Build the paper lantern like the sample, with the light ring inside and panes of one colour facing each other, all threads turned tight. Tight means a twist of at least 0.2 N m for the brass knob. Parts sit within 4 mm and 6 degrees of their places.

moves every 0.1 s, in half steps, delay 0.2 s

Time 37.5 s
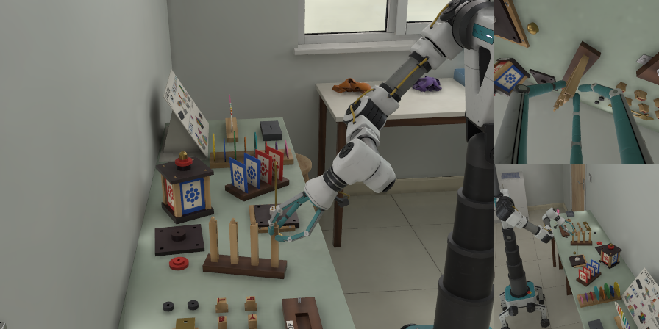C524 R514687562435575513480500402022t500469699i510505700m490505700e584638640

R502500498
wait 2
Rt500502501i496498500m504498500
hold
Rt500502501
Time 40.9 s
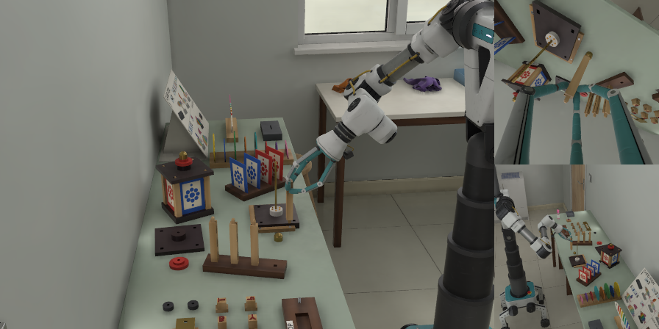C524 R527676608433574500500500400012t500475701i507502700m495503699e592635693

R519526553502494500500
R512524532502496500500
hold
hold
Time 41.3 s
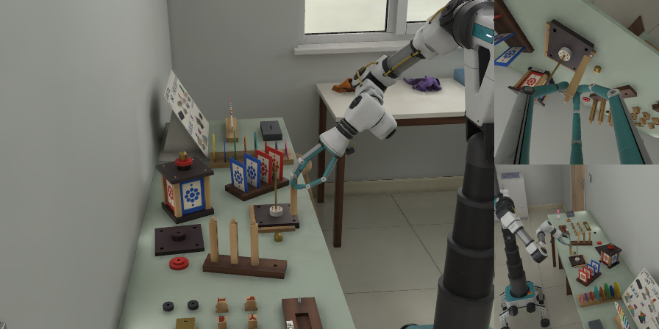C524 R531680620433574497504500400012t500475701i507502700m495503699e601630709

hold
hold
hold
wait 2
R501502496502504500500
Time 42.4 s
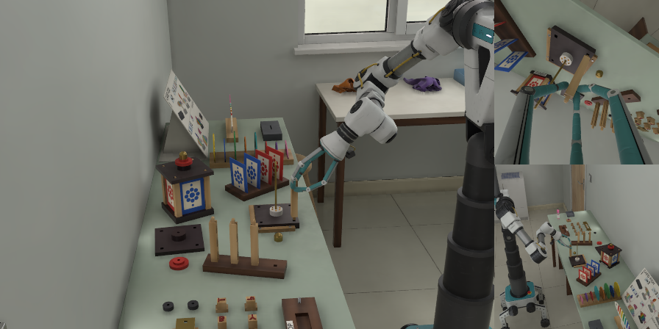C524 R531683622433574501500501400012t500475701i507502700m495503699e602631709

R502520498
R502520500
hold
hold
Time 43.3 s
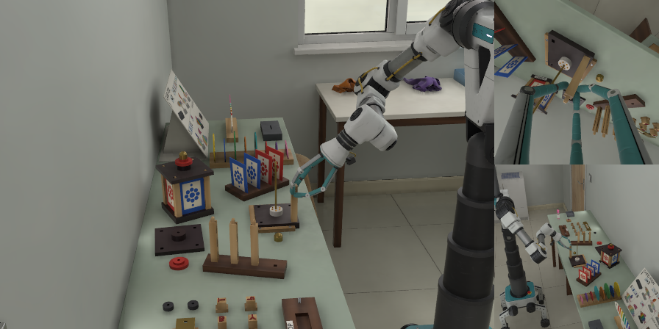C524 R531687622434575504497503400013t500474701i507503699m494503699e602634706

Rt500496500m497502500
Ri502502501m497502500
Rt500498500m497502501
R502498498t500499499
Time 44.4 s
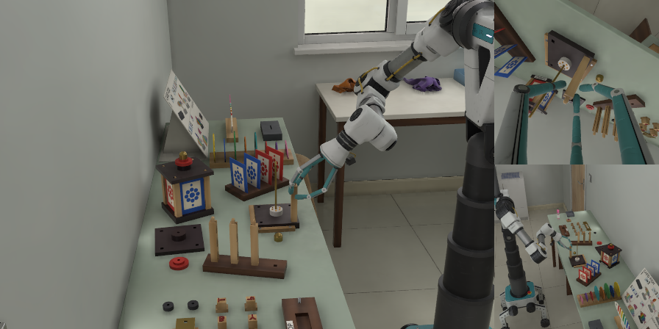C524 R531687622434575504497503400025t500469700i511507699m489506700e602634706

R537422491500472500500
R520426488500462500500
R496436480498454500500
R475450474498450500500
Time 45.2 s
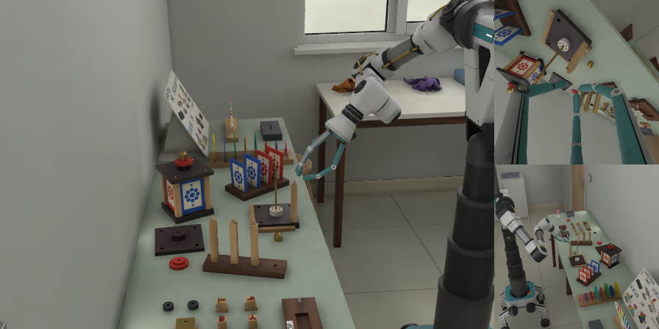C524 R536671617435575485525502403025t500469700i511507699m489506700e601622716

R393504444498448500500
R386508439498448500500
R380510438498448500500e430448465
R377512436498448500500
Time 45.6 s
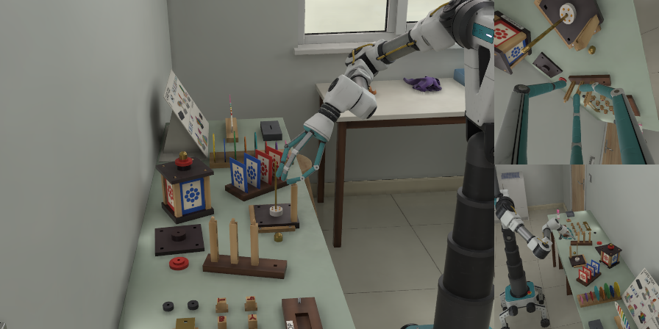C524 R521670607443575465554502416025t500469700i511507699m489506700e595615716

R377514436498448500500
R377514436498448500500
R382514438498448500500
R386512441498450500500
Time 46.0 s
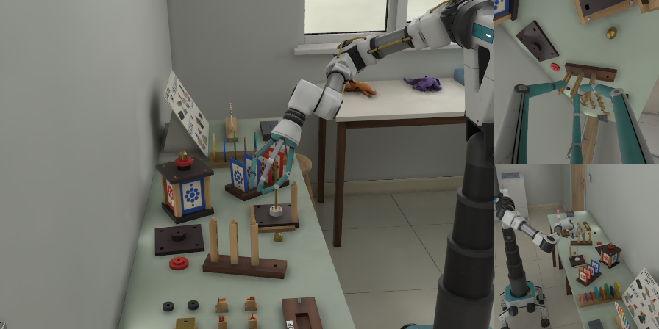C524 R503673597456575450575501434025t500469700i511507699m489506700e583607709

R400510446500452500500
R415510450500456502500
R439510457498460502500
R460512465498466500500
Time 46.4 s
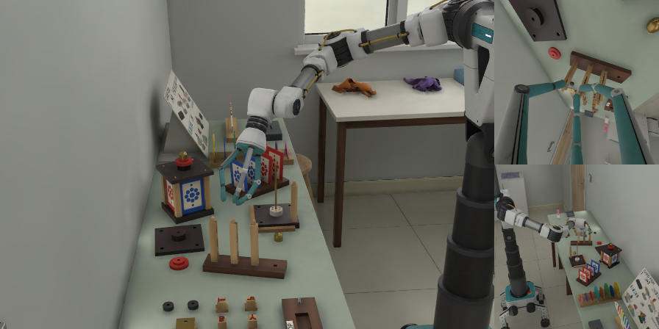C524 R486676587472575440590500457025t500469700i511507699m489506700e569598694

R479510476498474500500
R491508483500482500500
R498504490
hold
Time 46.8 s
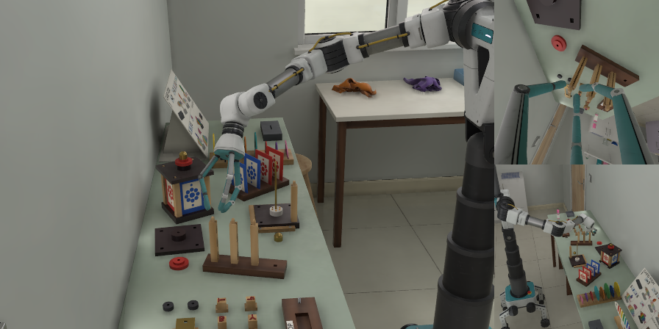C524 R477678581484574435597500475025t500469700i511507699m489506700e564599678

R504500497500498500500
hold
hold
hold
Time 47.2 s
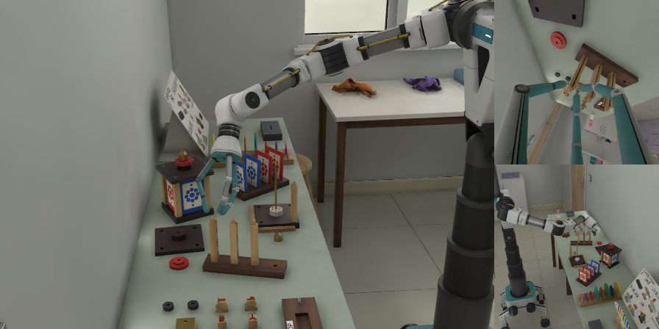C524 R477679580487574434598500480025t500469700i511507699m489506700e563600675

hold
R504506489
R504516481
R505526473
R502530469502498502500
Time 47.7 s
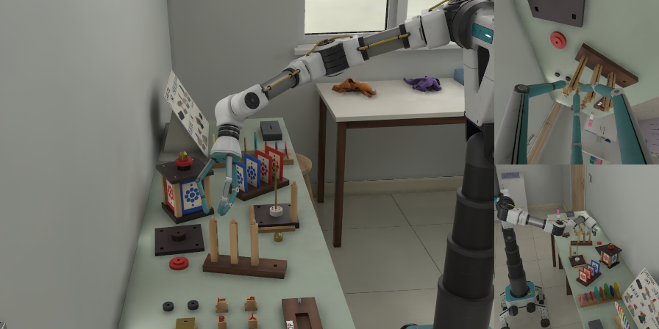C524 R477679580487574434598500480025t500469700i511507699m489506700e563600674

R500530467
R499528472
R497522476500500500500
R498516482
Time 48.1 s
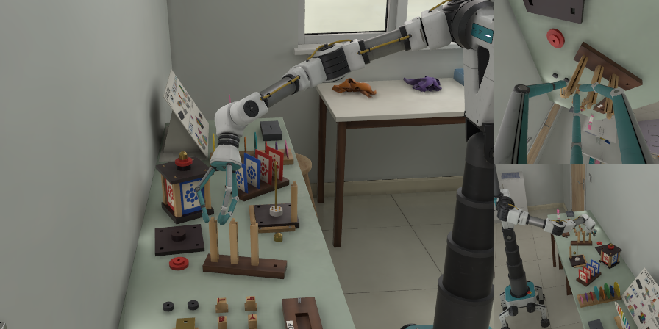C524 R477684575487574434598500481025t500469700i511507699m489506700e563603669

hold
R503504493
hold
hold
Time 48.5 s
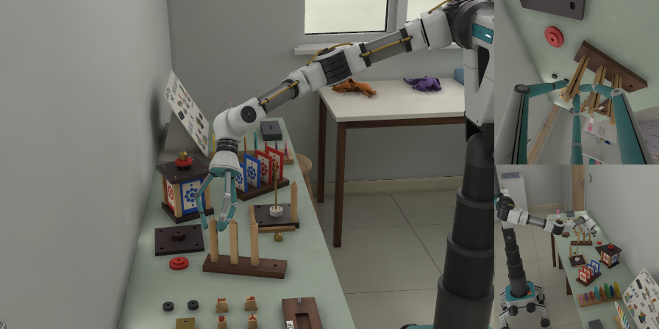C524 R476687573487574434598500481025t500469700i511507699m489506700e563605664

hold
Rt500503500i498498500m503499500
Rt500502501
Rt500502501i498498500m503498500
Rt500502501i497499500m503498500
Rt500504500i497499500m503498500
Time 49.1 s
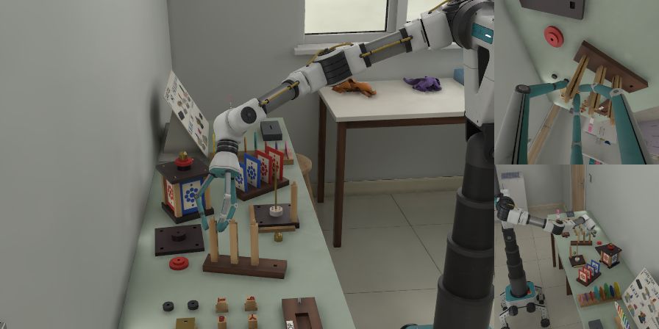C524 R476687573487574434598500481020t500471700i509505699m491505700e563605664

Rt500504500i497499500
Rt500504500
Rt500504500
Rt500504500i499499500m501499499
Ri498497500m502498499
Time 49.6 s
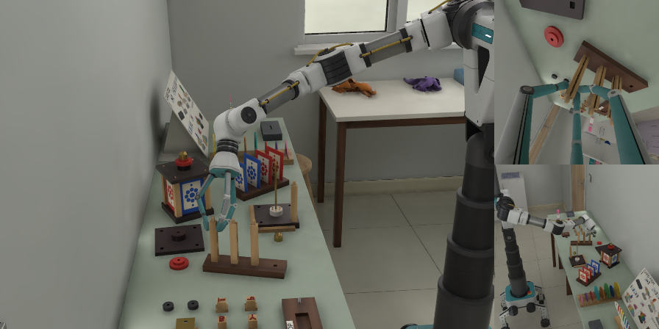C524 R476687573487574434598500481014t500475701i506504700m494504700e563605664

Ri498496499
Rt500503499i497496498m501496498
Ri497496498
Rm501496499
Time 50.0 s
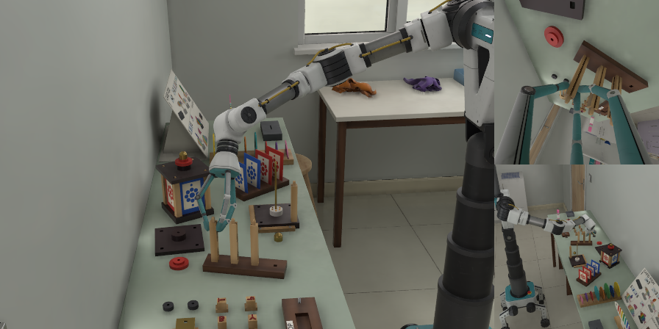C524 R476687573487574434598500481012t500476701i506503700m494504700e563605664

R502494498
R502482498
R502468500
R505452507500498500500
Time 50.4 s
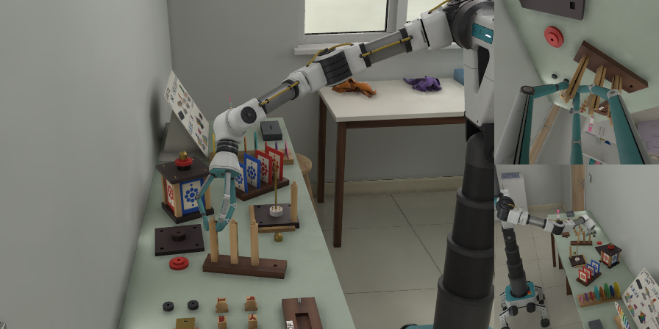C524 R476687573487574434598500481012t500475701i505503699m494503699e563605664

R512446520500494500500e494472534
R524452550500488500500
R538464580500484500500
R551482606500484500500
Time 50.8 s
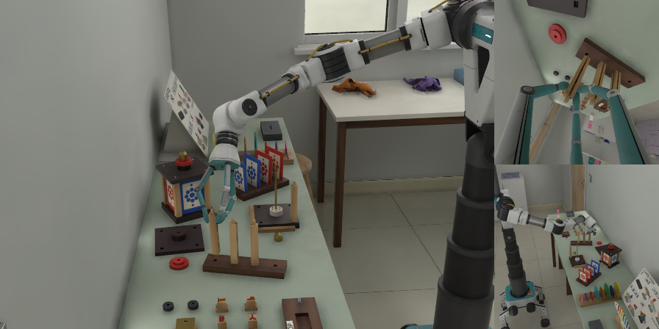C524 R476682574488574434598500481012t500475701i505503699m494502699e562602667

R562490616500484500500e535496613
R569498621500484500500e541496614
R573498620500484500500e546494611
R578500617500484500500e551496606
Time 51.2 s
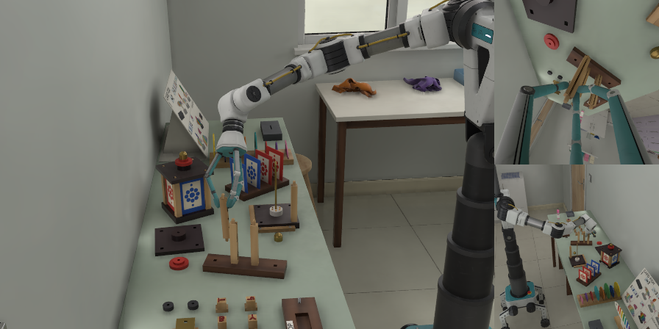C524 R484678590493574433600500490012t500475701i505503699m494502699e565600682

R580500615500486500500e555496601
R578500605500486498500
R574502596502486498500
R564506579502488498500
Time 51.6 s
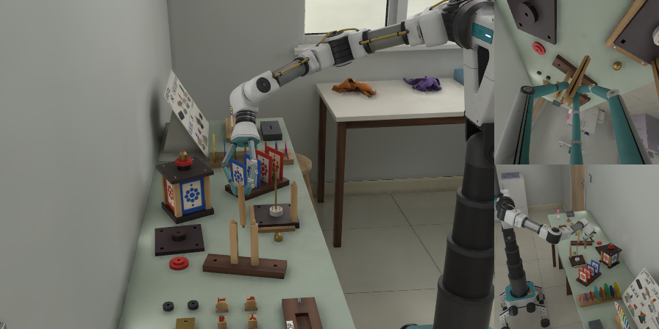C524 R495678607498574433600501497012t500475701i505503699m494502699e573599700

R553510563500490500500
R539514543500492500500
R525516526
R514512511
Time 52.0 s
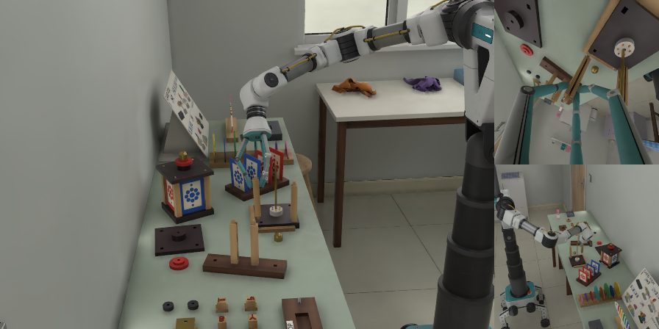C524 R506680621502574433600500504012t500475701i505503699m494502699e581599711

hold
hold
hold
hold
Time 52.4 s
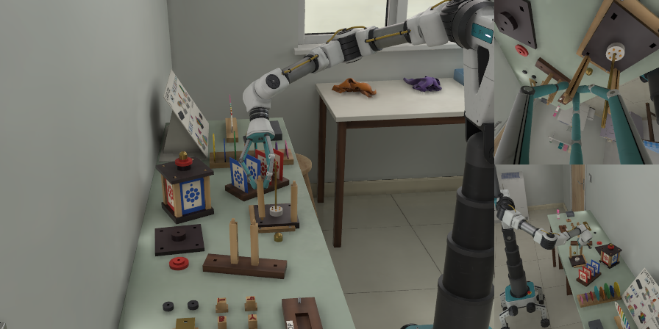C524 R508682624504574433600500506012t500475701i505503699m494502699e583600714

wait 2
R504502497501500504500
R506506499501502506500
R506512499500502508500
R506516499
R504518499e504504501
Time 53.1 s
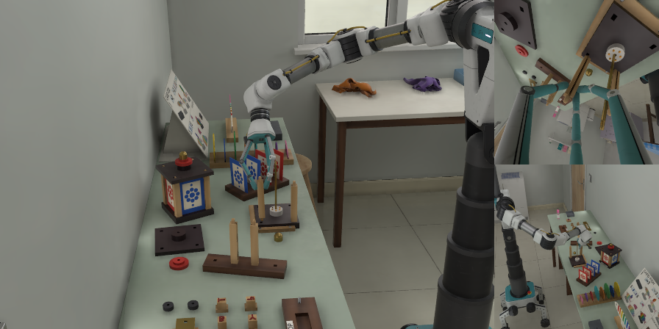C524 R508683624503575433600501506012t500475701i505503699m494502699e584600714

R502518498
R502516498
R502514498
R504510499
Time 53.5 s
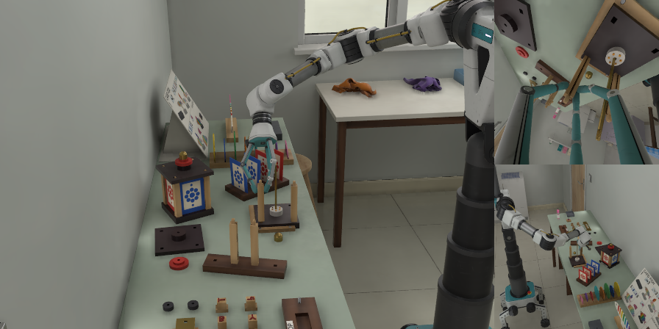C524 R509686624500574433600504505012t500475701i505503699m494502699e585601715

hold
R504500497
hold
hold
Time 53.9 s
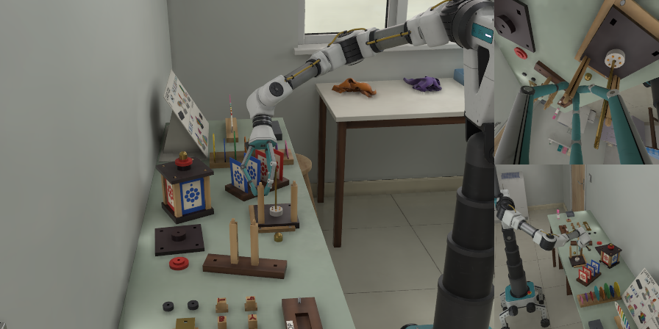C524 R509688624500574433600504505012t500475701i505503699m494502699e585602714

Rt500497499i502501499m498501499
hold
Rt500497499m498501499
Rt500495500i504502500m496502500
Ri504503501m497502501
Rt500498500i504503501m498502501
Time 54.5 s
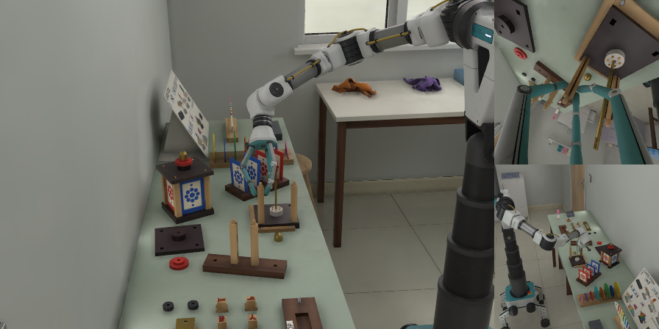C524 R509688624500574433600504505017t500472700i507503698m492503698e585602714

Rm499502501
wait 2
R502484512
R503466524
R499440535500502502500t500501499
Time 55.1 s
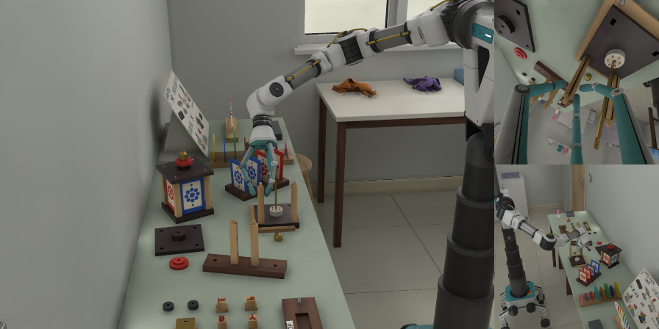C524 R509688624500574433600504505025t500468700i511507699m489506699e585602714

R491418536500504500500
R469404508500506500500e494460509
R448400474498510498500e473464485
R435412429495514497500e455476460
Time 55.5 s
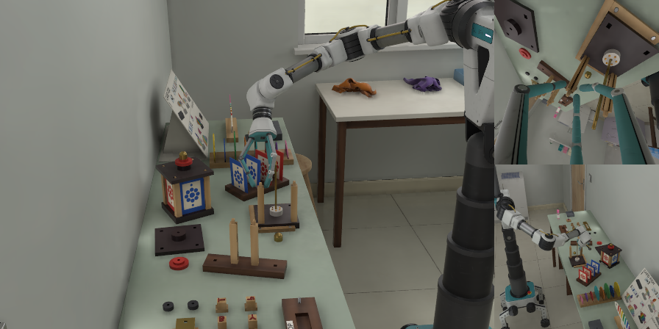C524 R508683628500574433600504504025t500469699i511507699m489506699e587599718

R433430399495518497500e446486443
R443456377495520497500e446496435
R455478364495520497500e447504429
R470506357493520497500e453516426
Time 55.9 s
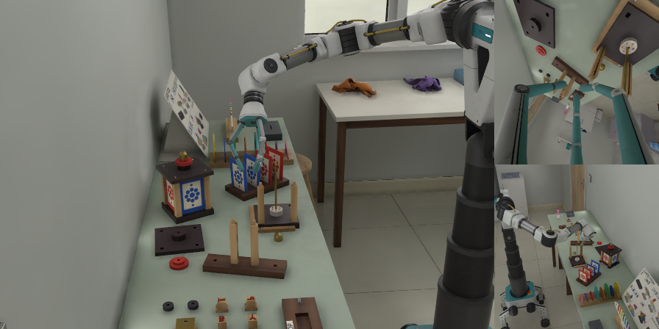C524 R499667622496573432600503497025t500469699i511507699m489506699e581594713

R480524355494518499500
R491542363496516499500
R500552376496514499500
R504554395496510501500
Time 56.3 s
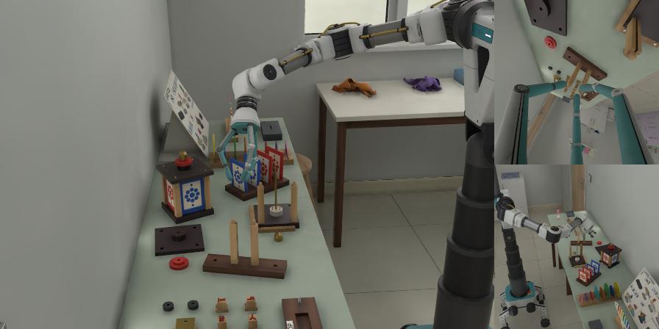C524 R492666600490571431599501487025t500469699i511507699m489506699e573595702

R504552418e483532444
R505544442498504500500
R502532461
hold
